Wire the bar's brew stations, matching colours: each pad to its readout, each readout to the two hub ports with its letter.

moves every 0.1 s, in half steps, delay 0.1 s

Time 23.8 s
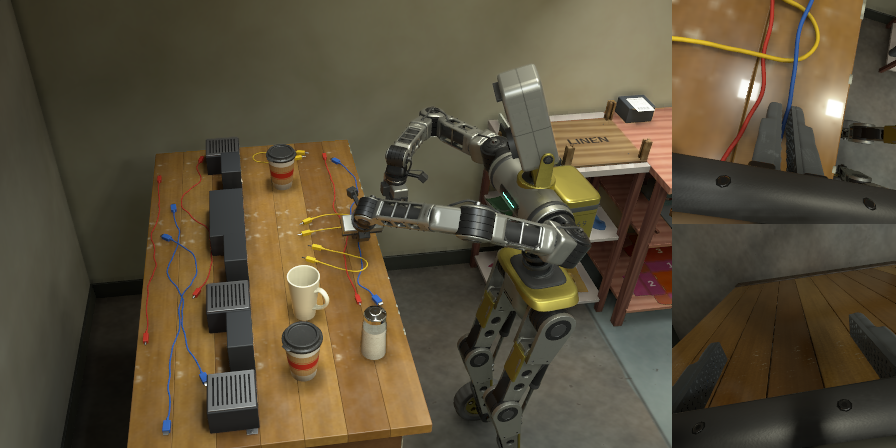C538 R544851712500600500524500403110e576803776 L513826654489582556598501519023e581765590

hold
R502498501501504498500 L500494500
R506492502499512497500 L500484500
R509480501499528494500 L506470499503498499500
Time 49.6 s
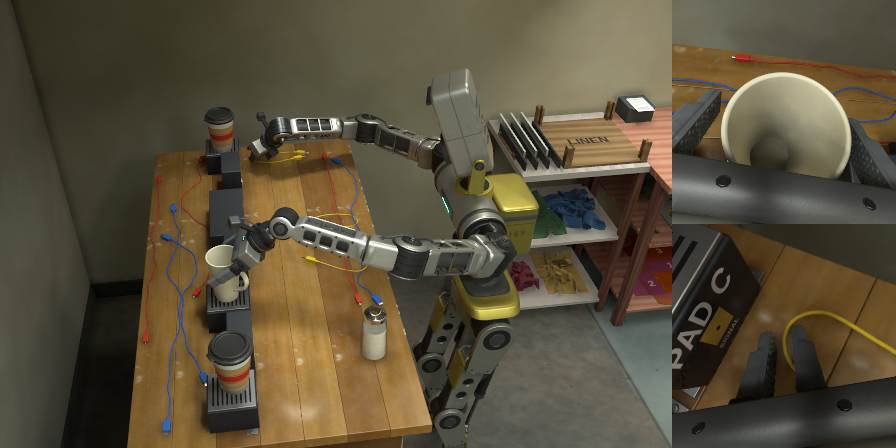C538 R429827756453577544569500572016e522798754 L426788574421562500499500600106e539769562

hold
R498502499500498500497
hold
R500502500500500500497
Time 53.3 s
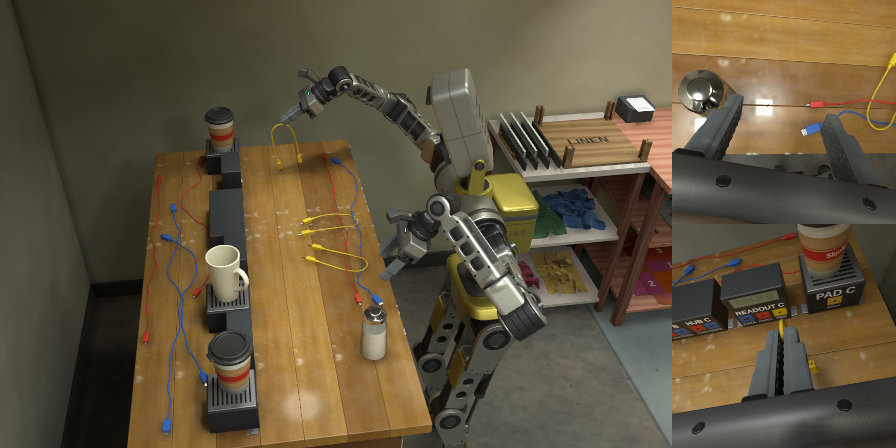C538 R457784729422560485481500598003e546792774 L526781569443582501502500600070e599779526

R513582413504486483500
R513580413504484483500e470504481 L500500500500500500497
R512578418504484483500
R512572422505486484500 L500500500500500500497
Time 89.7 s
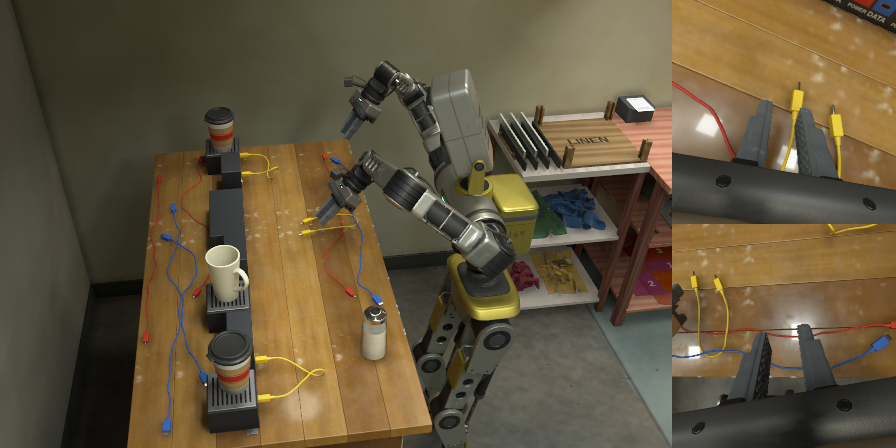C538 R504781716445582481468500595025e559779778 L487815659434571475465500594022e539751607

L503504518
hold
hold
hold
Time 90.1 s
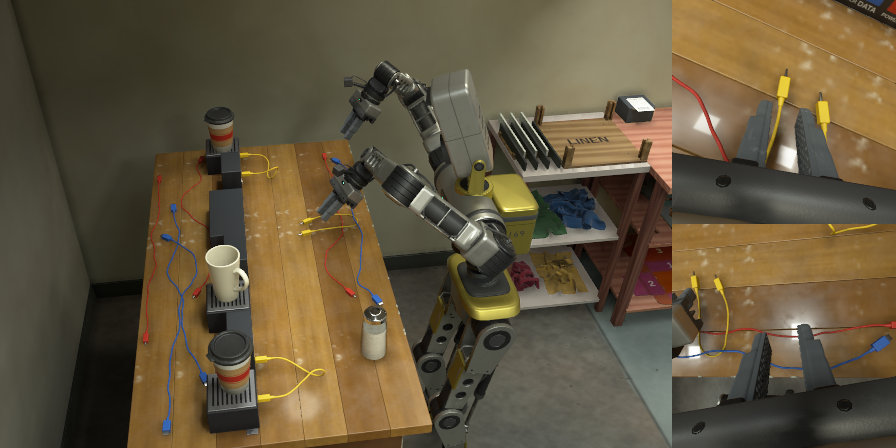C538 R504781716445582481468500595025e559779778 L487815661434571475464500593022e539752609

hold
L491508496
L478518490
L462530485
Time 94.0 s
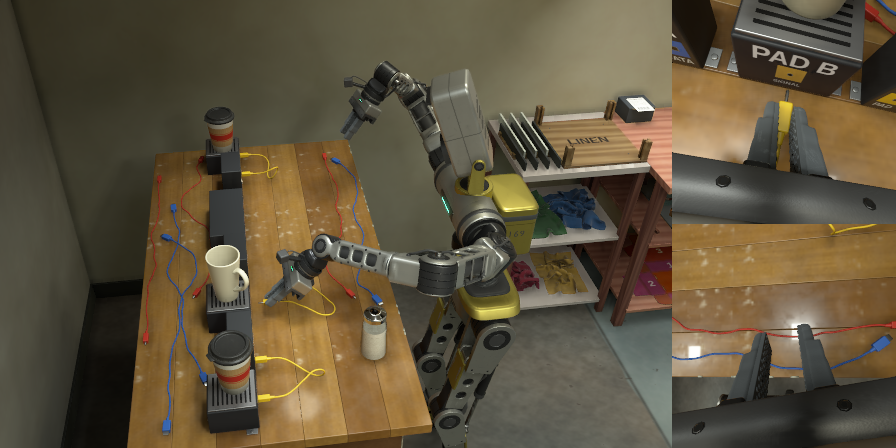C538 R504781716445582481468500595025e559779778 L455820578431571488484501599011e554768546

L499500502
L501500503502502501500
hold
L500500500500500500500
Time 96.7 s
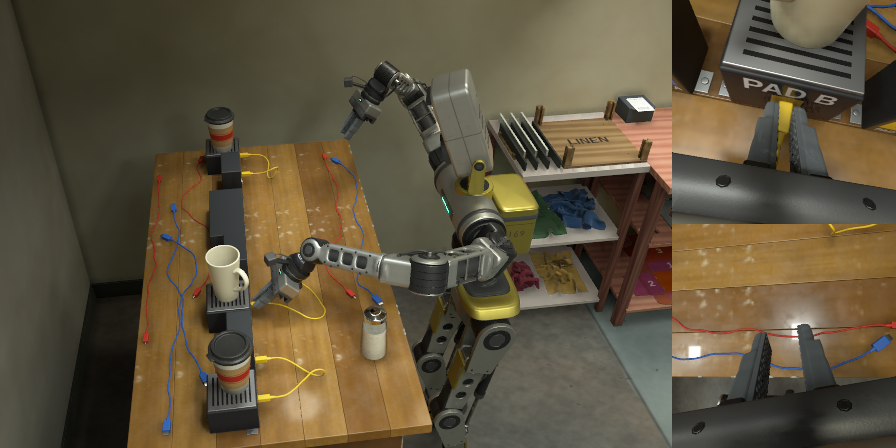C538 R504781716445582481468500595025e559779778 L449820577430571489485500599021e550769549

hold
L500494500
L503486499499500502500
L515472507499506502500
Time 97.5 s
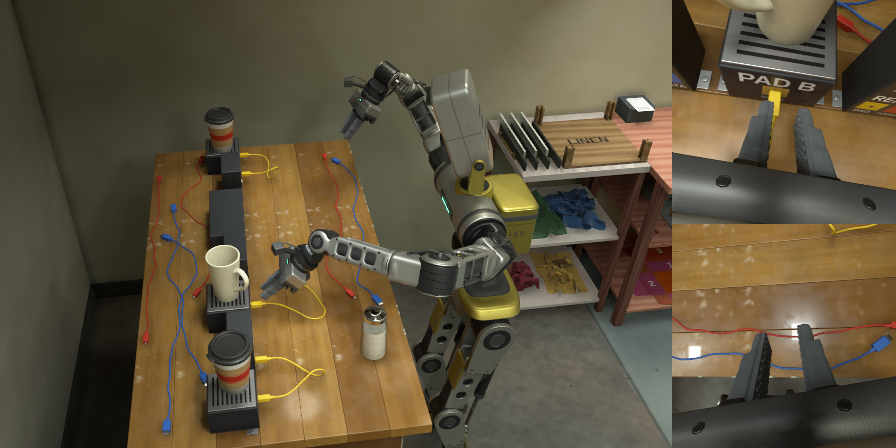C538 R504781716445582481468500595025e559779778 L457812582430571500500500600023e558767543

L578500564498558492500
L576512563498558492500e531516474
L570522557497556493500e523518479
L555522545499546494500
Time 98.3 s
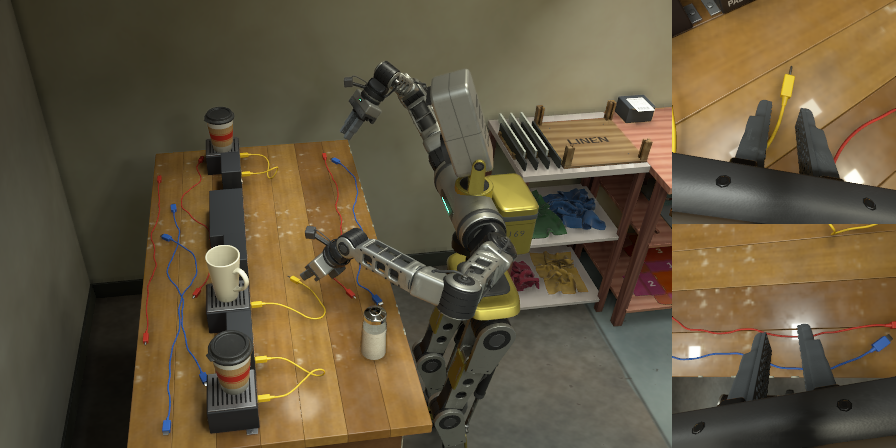C538 R504781716445582481468500595025e559779778 L480815601448577538559500581023e566773536

L499502502
L491510506
L482520513
L472532522
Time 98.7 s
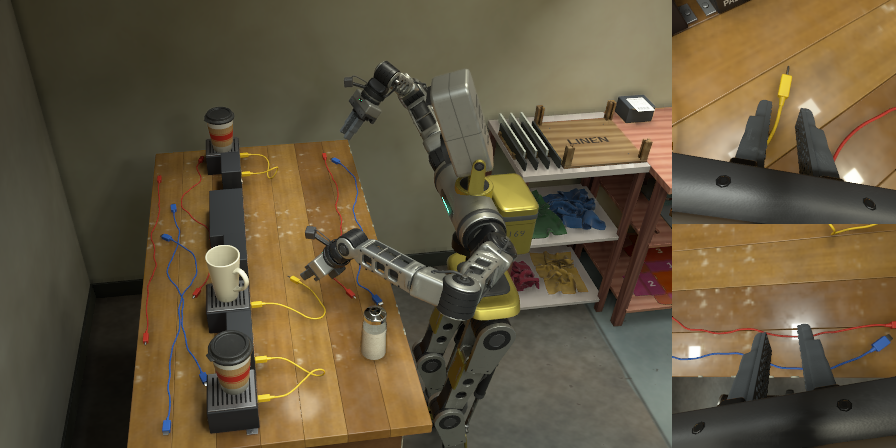C538 R504781716445582481468500595025e559779778 L479817602448577538559500581023e564774537

L463540528
L468540524
L478532516
L487520509
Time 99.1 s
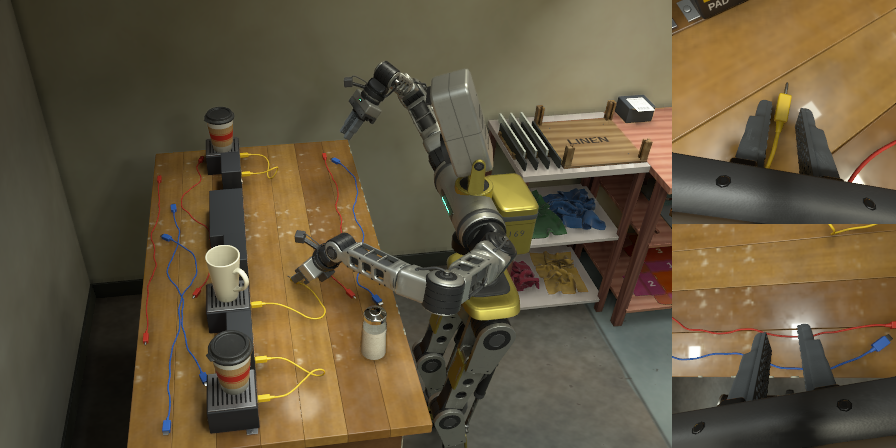C538 R504781716445582481468500595025e559779778 L472825607448577538559500581023e556775541

L495512504
hold
hold
L500502500500500500477
hold
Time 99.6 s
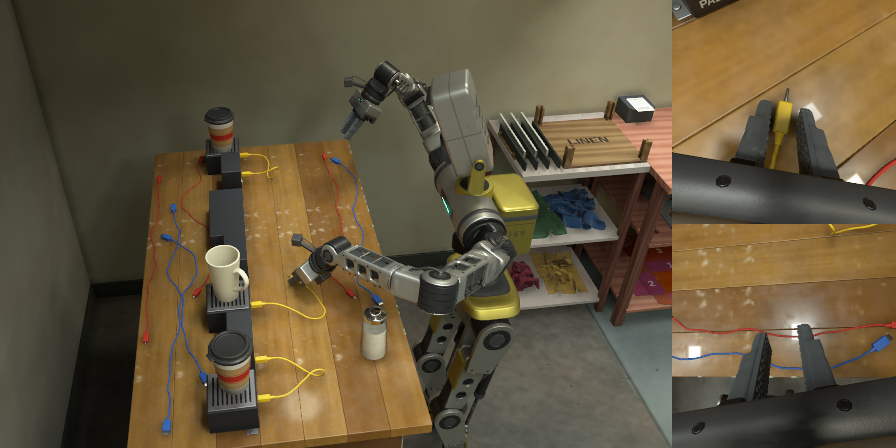C538 R504781716445582481468500595025e559779778 L471827608448577538559500581023e555776542

hold
hold
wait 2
L499492497
L497482498500498500500
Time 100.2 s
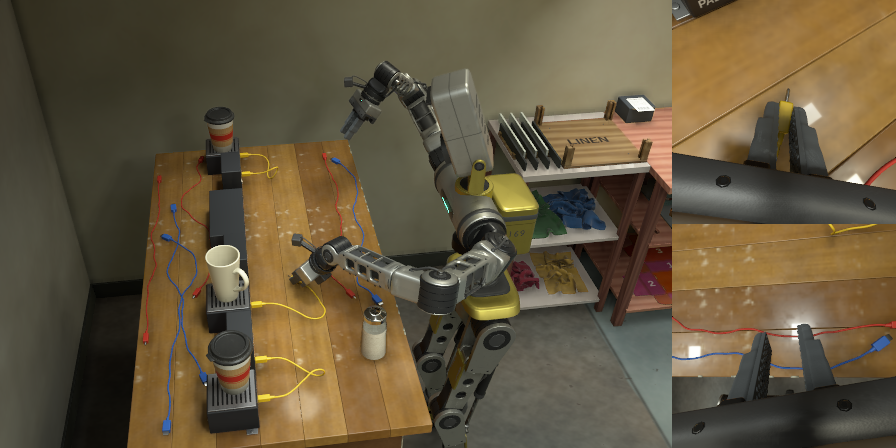C538 R504781716445582481468500595025e559779778 L471826608448577538559500581011e555776541

L493468500500488500500e501474510
L486462500500478500500
L477464499498464499500
L466472497500450500500
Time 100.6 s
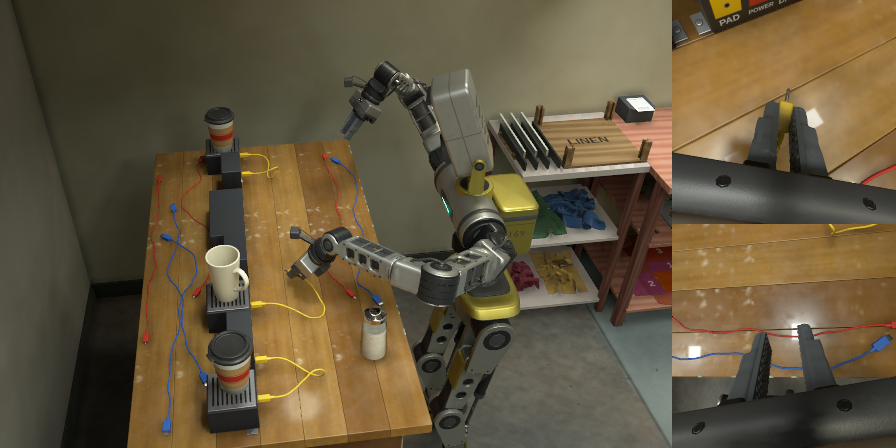C538 R504781716445582481468500595025e559779778 L468819607443577528544500590011e554769545

L460478496500442500500
L457484496500440500500
L457494496499442502500
L457502496499448502500e462480566
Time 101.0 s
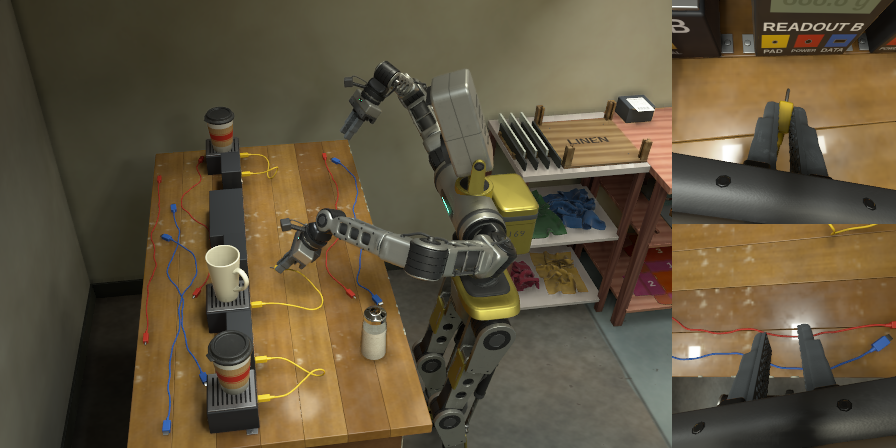C538 R504781716445582481468500595025e559779778 L459816606436577501502501600011e546762558

L461514494500464500500e467494552
L466522495500480500500e474508533
L475522494
L487514499
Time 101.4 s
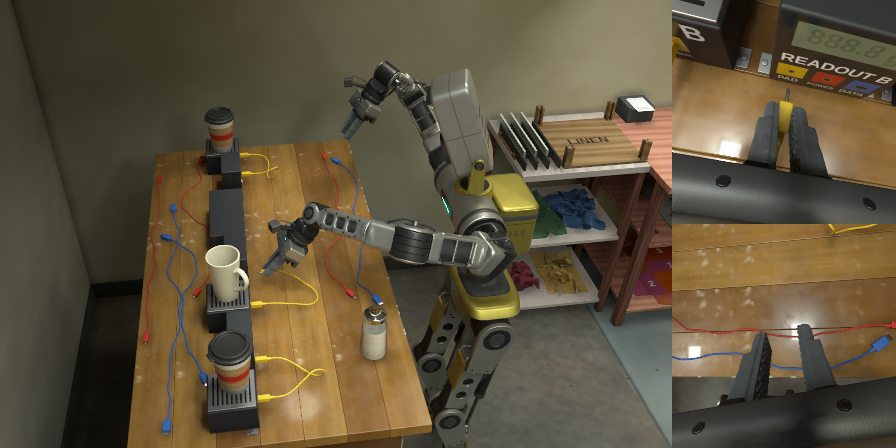C538 R504781716445582481468500595025e559779778 L451820605437577489484501599011e540762566

L496504500
hold
L500500500
hold
L499500502
L491500499502500501500
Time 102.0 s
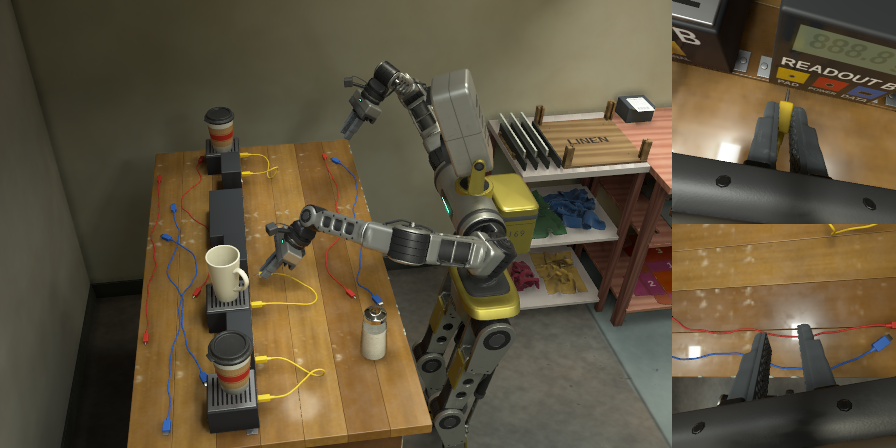C538 R504781716445582481468500595025e559779778 L451821605437577489484501599011e540763567

L484498499
L484498499
L487500499
L487500499
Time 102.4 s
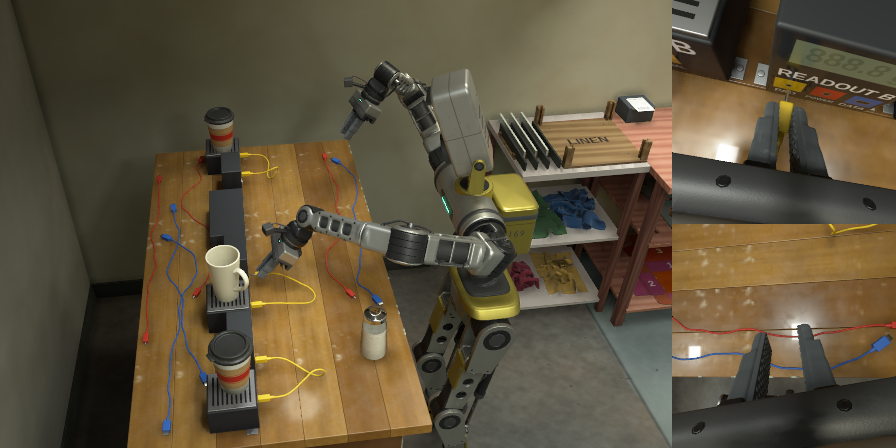C538 R504781716445582481468500595025e559779778 L447820605437577490484500599011e538764568

L487500499502500501500
L482502498501500503500
L481502497
hold
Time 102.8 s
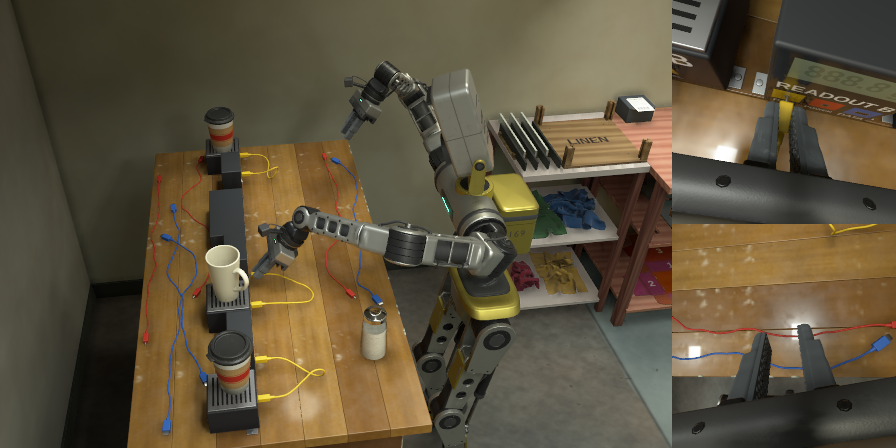C538 R504781716445582481468500595025e559779778 L445820604436576490484500599011e537765569

hold
L491502499
hold
L491502499
L487502499
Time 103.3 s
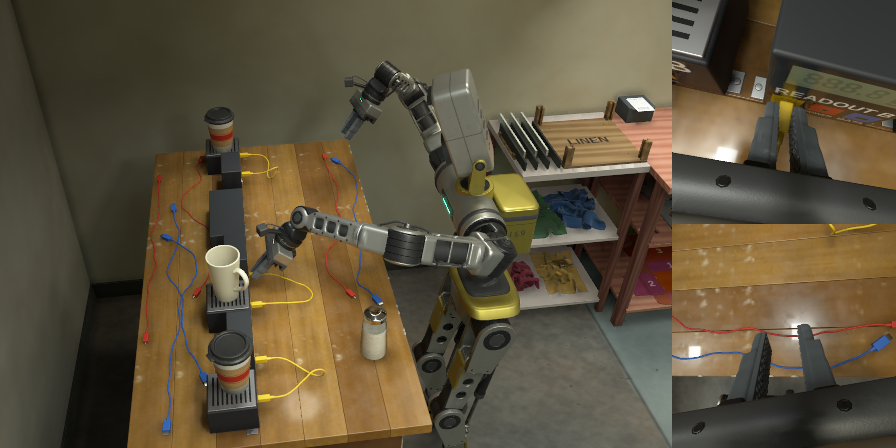C538 R504781716445582481468500595025e559779778 L445820604436576490484500599011e537765569

L482502498
L481502497500500504500
L476502497
hold
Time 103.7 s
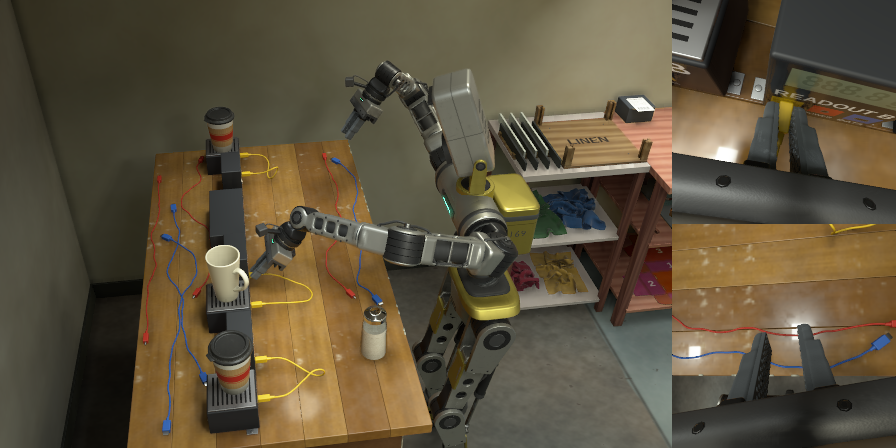C538 R505781716445581481468500595025e559779778 L444820604436576490484500599011e537766569

hold
L485502497501500503500
L493502500502500501500
hold
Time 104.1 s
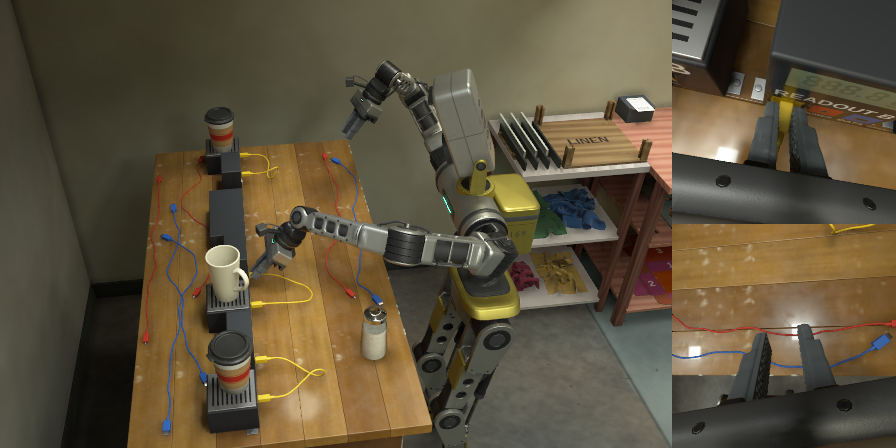C538 R504781716445582481468500595025e559779778 L444820604437577490484500599011e537766569

L493502500
hold
hold
L497502501500500500500
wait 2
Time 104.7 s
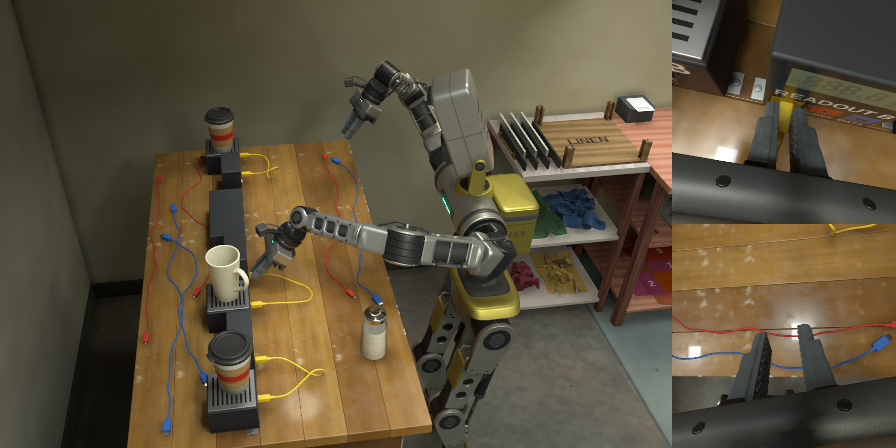C538 R504781716445582481468500595025e559779778 L444820604436577490484500599011e537766569

hold
L500500500
hold
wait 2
L500500500500500500510
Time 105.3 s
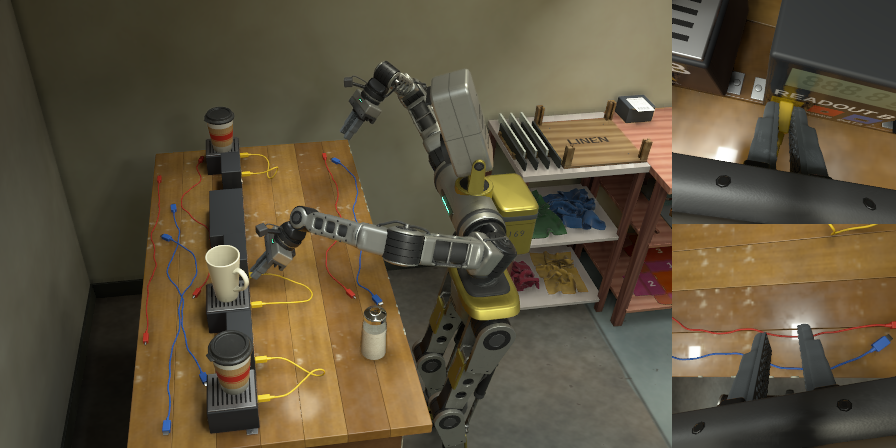C538 R504781716445582481468500595025e559779778 L444820604436577490484500599011e537766569

L500500500500500500508
hold
hold
R500496500500502500500 L500498500
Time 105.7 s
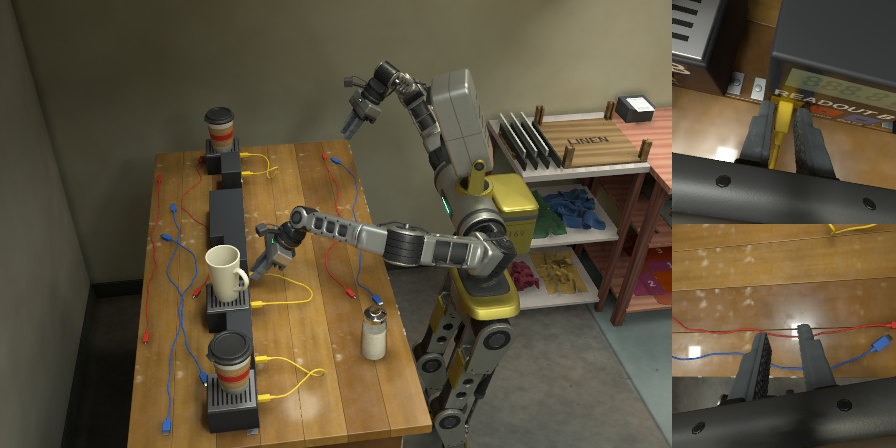C538 R504781716445582481468500595025e559779778 L444820604436577490484500599019e537766569

R498484503500508500500 L502490501
R495468511500518500500 L509476501500498500500
R488448526501534503500 L521458501500490500500
R481442540501548503503 L533442500500480500503
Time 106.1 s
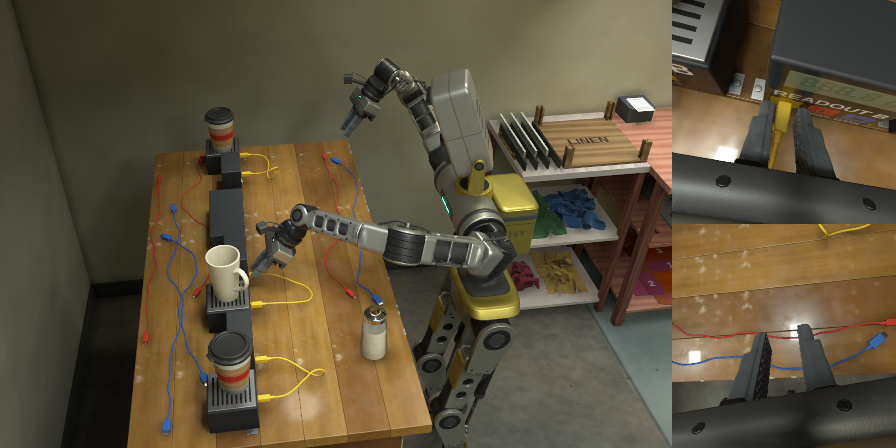C538 R502774719443581490482500598025e557774776 L446815604437577488480500598019e539763569

R472462558501554503500 L548438500500464500500
R466496571501558503504 L560444498500450500504
R469538575502560504500 L572454499500442500500
R472572570502562504500 L582466498499438497503
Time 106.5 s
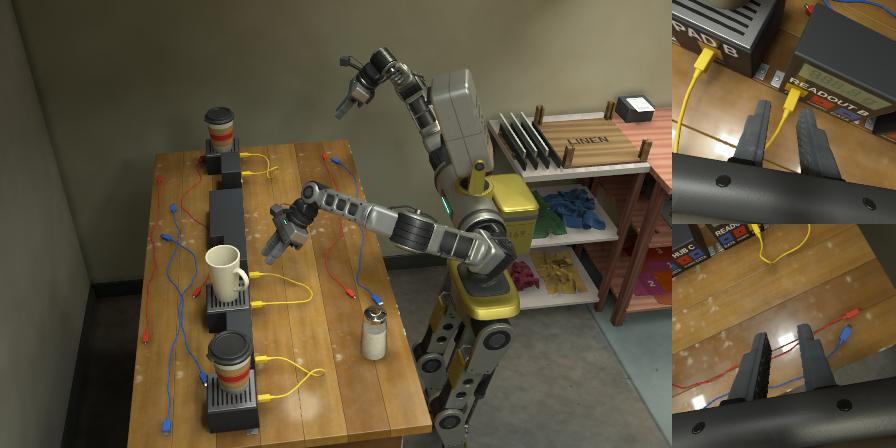C538 R497771731442580512520500598029e555772774 L457804604442576471454499589025e543753574

R478592560502562504500e504530512 L592480497499436497500e518460542
R482600550502562504500 L598492499500434500504
R490602541502562504500 L602504501500432500500
R495604534502562504500 L602518501499432497500
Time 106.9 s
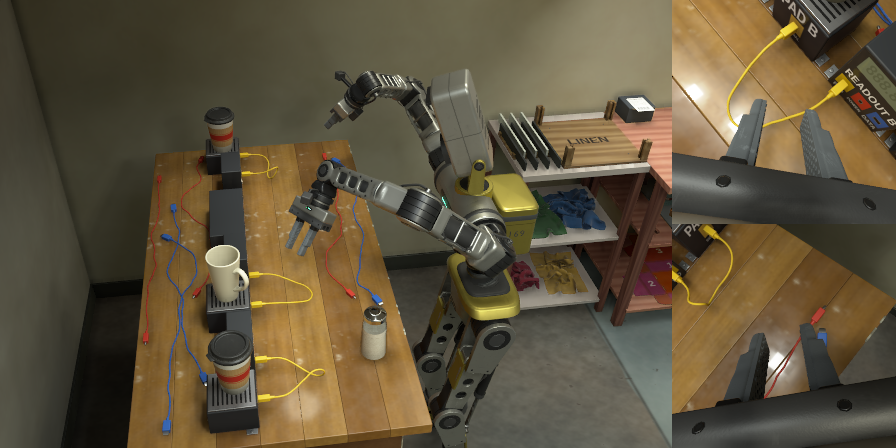C538 R492791744452578539563499578029e555779776 L478800604463576447418499557032e547745582

R496600528503558502500 L598532503499432497500
R499590521502552501500 L592542504501434498500
R500566512501538503500 L581552504501438498500
R501540506502524501500e485494493 L564554503501444498503e484512518
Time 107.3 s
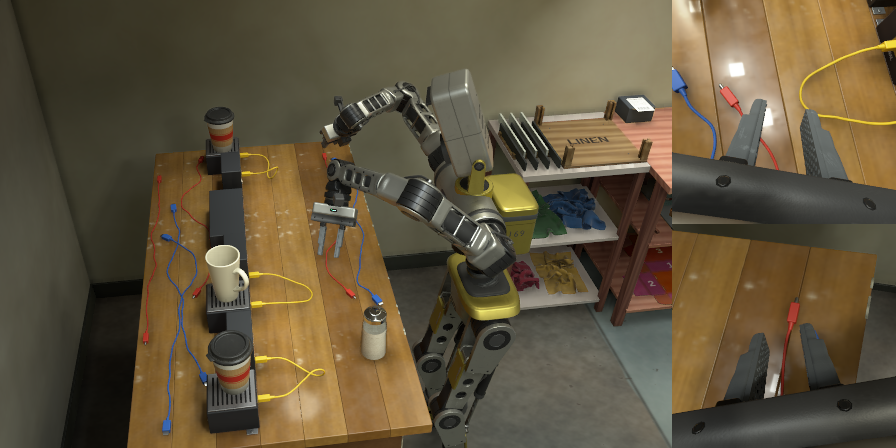C538 R492812749471577557589499546029e550781775 L498807605493577436401499511032e545746586

R502518501500512500500 L543546504501458498500
L524530503501474498500
L509514501501488498500
L502504501
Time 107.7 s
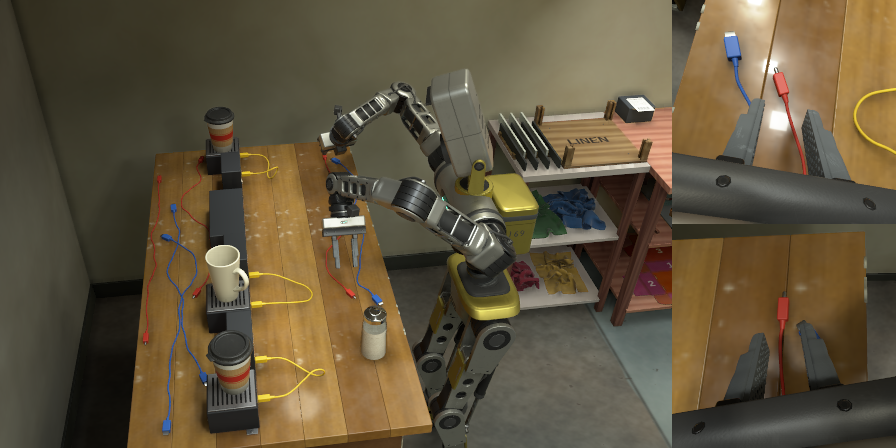C538 R492816750475577559592499539029e549780774 L506815606511577437401500483035e543747588

L500502500
L500500500500500500500
L500500500
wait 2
R496508509 L502508489
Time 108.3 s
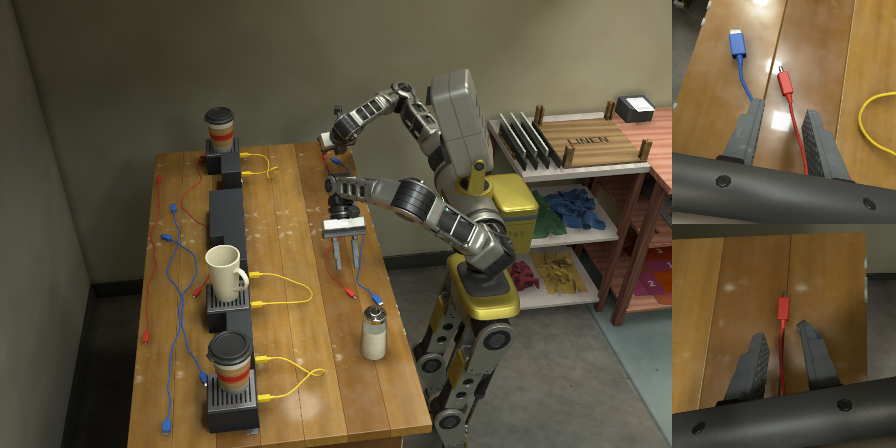C538 R492816750475577559592499539029e549780774 L506816606511577437402500483035e543748588

R491518521 L503518476
R486530534500498500500 L505530463498500499500
R483538541 L508538455
R485540538 L507538459
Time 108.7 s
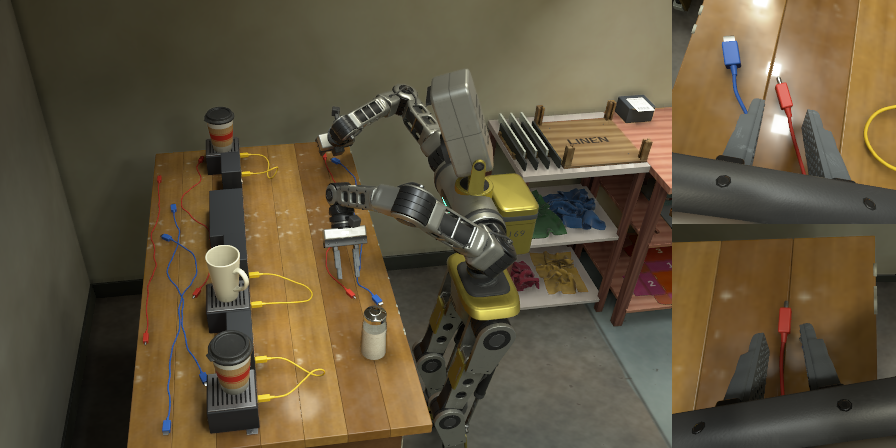C538 R489822756475577559592499540029e552785776 L508822598512577437402501483035e543749582

R490532527 L505534470
R494522513 L503524485
R497512505 L502512494
L499504497
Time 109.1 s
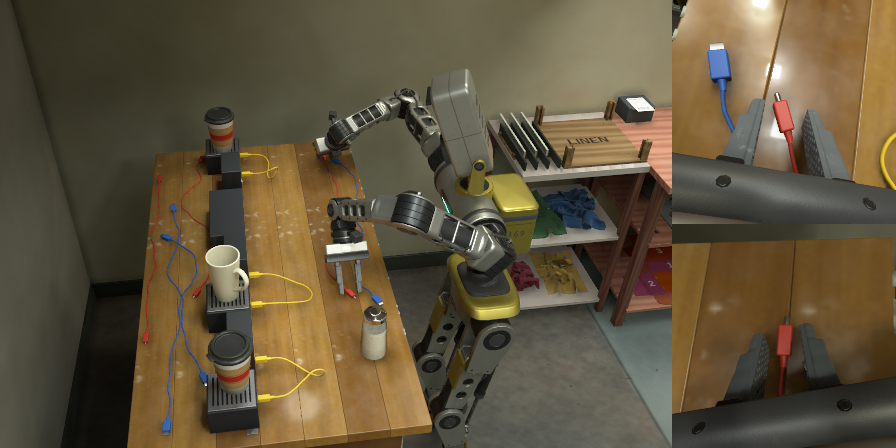C538 R487827760475577559592499540029e553787777 L508827594512577437402501483035e542751579

hold
R501500498499500502471 L500500500500502500465
hold
R500500500 L500500500500500500500
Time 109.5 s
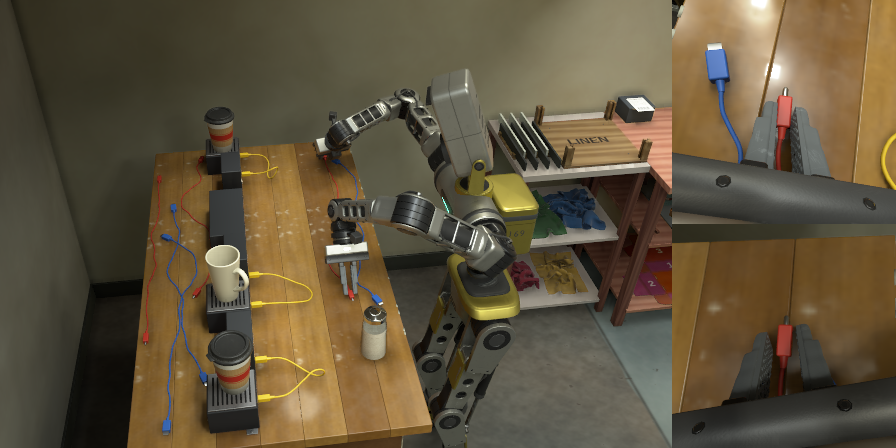C538 R487827760474577559592500540011e554788777 L508827594511577437401500484011e542751579

hold
hold
hold
R500492500 L500492500
R498482496500498500500 L497480498500502500500
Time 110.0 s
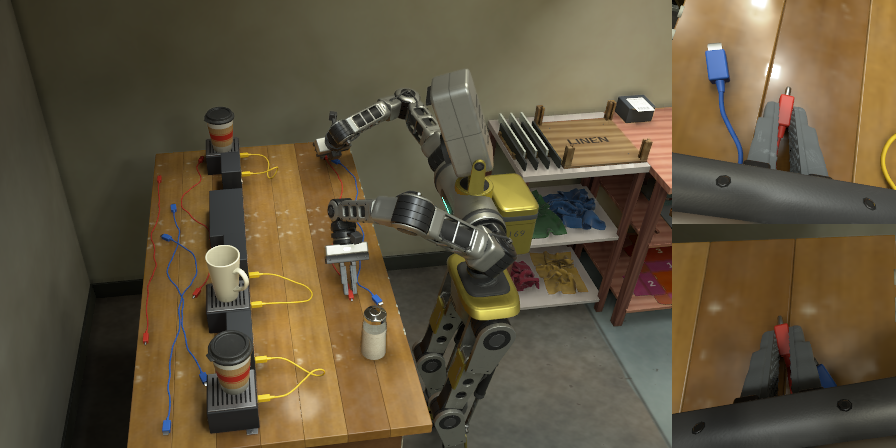C538 R487826760474577559592500540011e554787777 L508826594511576437401500483011e543751579

R492472478500492500500 L488468485500512500500
R485468457500486500500 L477464469500526500500
R474472429500478500500 L461470449500542500500
R468480406500470500500e453454465 L447480435499554502500
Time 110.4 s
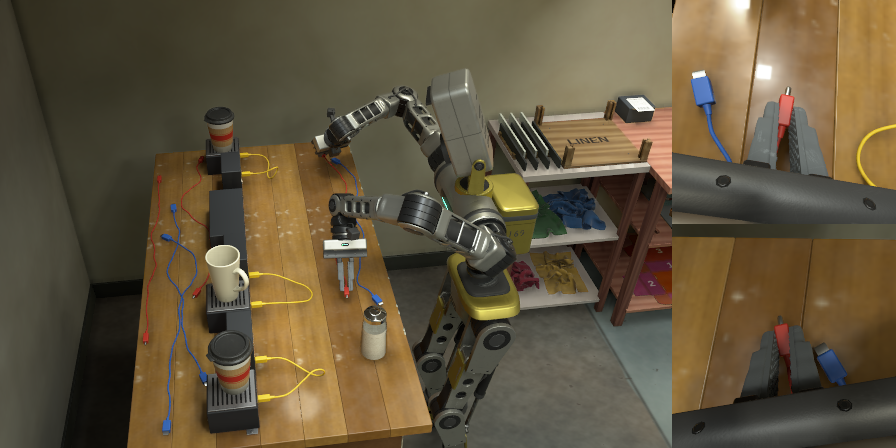C538 R484820751468577556587500549011e549783774 L503820587499577436400501502011e548748573

R462486392500466500500e447452457 L439486425499562502500e536520414
R461488390500464500500e445458453 L437488424500566500500e538544393
R463494388500464500500e447464449 L437490424500566500500e543556392
R463494388500464500500 L438490427499566502500e552556405
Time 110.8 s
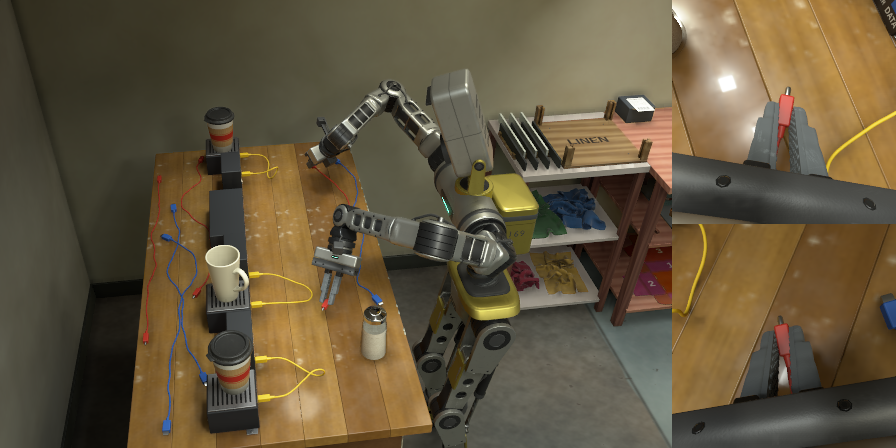C538 R476818727455576546571500570011e537773764 L489817571469577444413500549011e556756552

R463494388498462499500 L439490428499566502500e556554420
R461494387498462499500 L441492429499566502500e555562429
R461494387500464500500 L440494431500566500500e549560441
R462494385499464502500 L442498432500564500500
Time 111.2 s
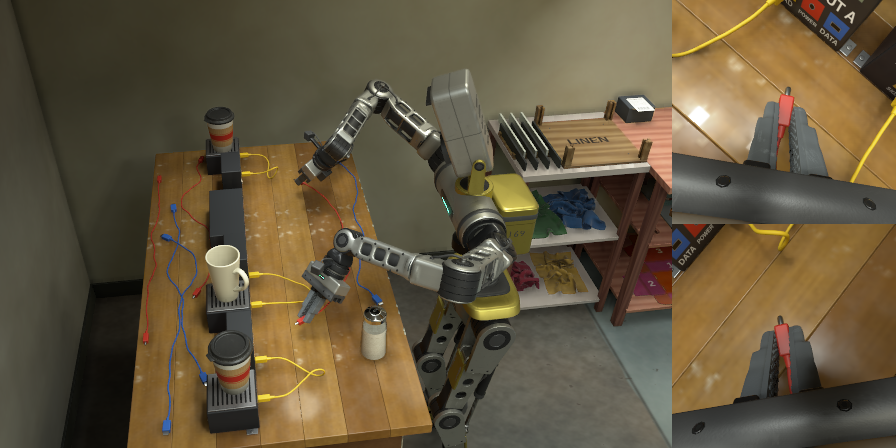C538 R466816698443577530546499589011e526768750 L475815553444577469452500588011e568768537

R464496386499462502500 L445502438500560500500
R464496389500462500500 L449508446499552502500
R463496388500464500500e470494436 L455516462499536502500
R464496386497464501500e472498432 L463522476499520502500
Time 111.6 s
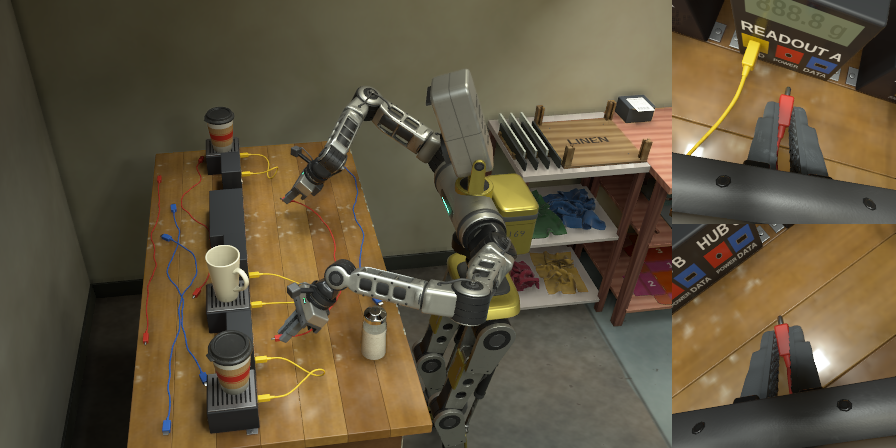C538 R459816676438577515523499597011e518766735 L465817543437577488481500598011e570776533

R465498387497464501500e474504433 L473518490
R465500392500464500500 L484512499
R465504399499468502500
R465510414499472502500
